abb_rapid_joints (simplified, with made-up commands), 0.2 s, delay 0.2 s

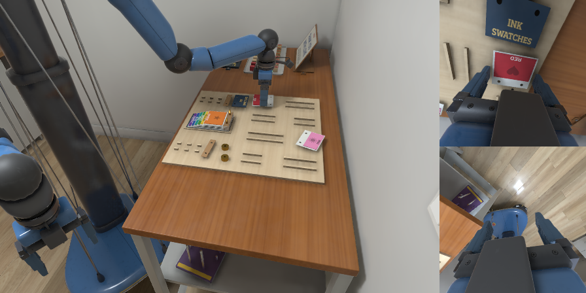R joints -7 9 105 0 -114 7, 474 -166 90, 0 0 -100, 0 -100 0, 94. L joints 66 21 78 0 -99 154, 277 659 38, 0 0 -100, -64 77 0, 94. Torso joints 730. Base. Camera 940 -117 626, -60 48 -64, 66 75 -5
T_ROB_R: MoveAbsJ [-7.2,8.7,104.8,0.0,-113.5,7.2], v10, fine, tool0;
T_ROB_R: g_MoveTo 94.0;
T_ROB_L: MoveAbsJ [66.0,21.2,77.8,-0.1,-98.9,153.8], v10, fine, tool0;
T_ROB_L: g_MoveTo 94.0;
Set_torso [729.9];
Set_base [0.0,0.0,0.0];

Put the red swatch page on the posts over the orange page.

T_ROB_L: MoveAbsJ [66.0,21.1,75.9,-0.1,-97.1,153.8], v40, fine, tool0;
T_ROB_L: g_MoveTo 91.2;
Set_base [-0.1,0.0,0.0];
